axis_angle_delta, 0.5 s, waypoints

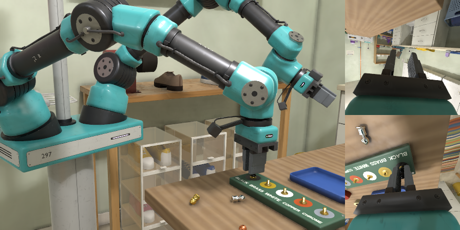R 742 56 46, 0 0 -100, -91 41 0, 12. L 760 455 157, 81 24 -54, -26 97 4, 31. Camera 1116 -614 335, -67 71 -22, 72 69 0

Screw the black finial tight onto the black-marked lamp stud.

right position: 0.0 -0.2 -0.1; rotation: 0.00 0.00 -1.00 27.5; gripper: 2.7
left position: 0.0 -0.1 0.0
